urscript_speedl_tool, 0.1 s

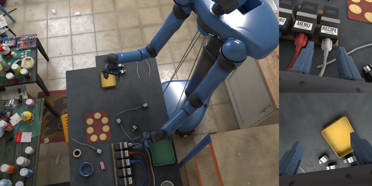R -197 1591 831, -11 99 -7, -97 -9 23, 94. L -32 1727 380, -81 58 -13, -16 0 99, 46. Base. Camera 1781, 0 91 41, 100 0 0

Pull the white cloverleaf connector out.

speedl(in_tool([0.000, 0.000, 0.000, 0.00, 0.00, 0.00]), a=5) # right
rq_move(0) # right
speedl(in_tool([-0.020, -0.001, 0.054, 0.00, 0.00, 0.00]), a=5) # left
rq_move(139) # left
set_base([0.000, 0.000, 0.00])
